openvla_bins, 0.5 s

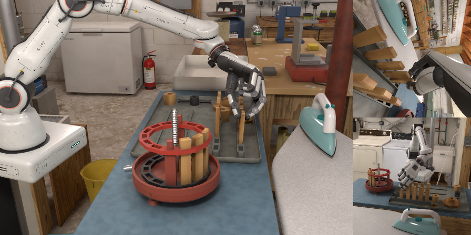R 205 -13 1103, -10 96 -25, 98 5 -19, 8, tips 21 52 177, 34 80 178, 9 82 178, -14 57 89, -30 56 80. Base. Camera 538, -2 -93 -38

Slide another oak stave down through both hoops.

127 112 121 128 129 128 0 128 128 128 128 128 128 128 128 128 128 129 124 128 129 125 128 128 128
